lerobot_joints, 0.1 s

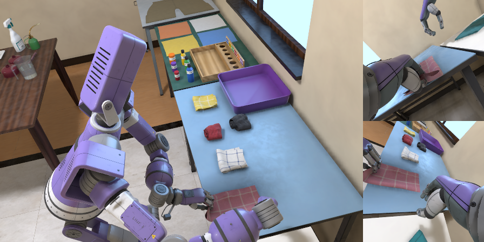R joints 80 44 -42 75 86 -78 -52, 573 -245 869, -2 -4 -100, 38 92 -4, 31, tips 15 24 124, 21 70 125, 4 70 125, -13 70 122. L joints 54 4 -87 103 -38 -99 84, 391 -106 776, 44 3 -90, -90 -6 -44, 0, tips 17 -47 119, 21 -59 125, 5 -57 123, -13 -56 122. Torso joints 404. Base. Camera 367 -804 1876, -2 75 -66, 99 -9 -13
{"right_j1.pos": 79.7, "right_j2.pos": 44.4, "right_j3.pos": -41.9, "right_j4.pos": 74.9, "right_j5.pos": 86.2, "right_j6.pos": -77.6, "right_j7.pos": -51.7, "right_grip.pos": 33, "right_thumb_x.pos": 14.8, "right_thumb_y.pos": 23.8, "right_thumb_z.pos": 124.2, "right_index_x.pos": 20.9, "right_index_y.pos": 70.1, "right_index_z.pos": 125.5, "right_middle_x.pos": 4.0, "right_middle_y.pos": 70.1, "right_middle_z.pos": 125.2, "right_ring_x.pos": -13.0, "right_ring_y.pos": 70.3, "right_ring_z.pos": 122.1, "left_j1.pos": 53.8, "left_j2.pos": 4.1, "left_j3.pos": -87.4, "left_j4.pos": 103.4, "left_j5.pos": -37.7, "left_j6.pos": -99.0, "left_j7.pos": 84.0, "left_grip.pos": 0, "left_thumb_x.pos": 16.6, "left_thumb_y.pos": -46.7, "left_thumb_z.pos": 119.4, "left_index_x.pos": 21.4, "left_index_y.pos": -59.1, "left_index_z.pos": 124.7, "left_middle_x.pos": 4.7, "left_middle_y.pos": -56.6, "left_middle_z.pos": 123.0, "left_ring_x.pos": -12.8, "left_ring_y.pos": -56.3, "left_ring_z.pos": 122.1, "t1.pos": 404.4, "forward.pos": 0.0, "left.pos": 0.0, "turn_left.pos": 0.0}

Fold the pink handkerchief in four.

{"right_j1.pos": 79.7, "right_j2.pos": 44.4, "right_j3.pos": -41.9, "right_j4.pos": 74.9, "right_j5.pos": 86.2, "right_j6.pos": -77.6, "right_j7.pos": -51.7, "right_grip.pos": 33, "right_thumb_x.pos": 14.9, "right_thumb_y.pos": 24.2, "right_thumb_z.pos": 124.3, "right_index_x.pos": 20.8, "right_index_y.pos": 69.5, "right_index_z.pos": 125.4, "right_middle_x.pos": 4.0, "right_middle_y.pos": 69.4, "right_middle_z.pos": 125.2, "right_ring_x.pos": -13.0, "right_ring_y.pos": 69.7, "right_ring_z.pos": 122.0, "left_j1.pos": 54.0, "left_j2.pos": 4.0, "left_j3.pos": -86.6, "left_j4.pos": 104.1, "left_j5.pos": -36.6, "left_j6.pos": -99.5, "left_j7.pos": 82.8, "left_grip.pos": 0, "left_thumb_x.pos": 18.5, "left_thumb_y.pos": -62.7, "left_thumb_z.pos": 112.4, "left_index_x.pos": 20.3, "left_index_y.pos": -42.8, "left_index_z.pos": 118.4, "left_middle_x.pos": 4.7, "left_middle_y.pos": -51.6, "left_middle_z.pos": 122.0, "left_ring_x.pos": -12.8, "left_ring_y.pos": -55.0, "left_ring_z.pos": 122.0, "t1.pos": 404.4, "forward.pos": -0.1, "left.pos": 0.0, "turn_left.pos": 0.0}
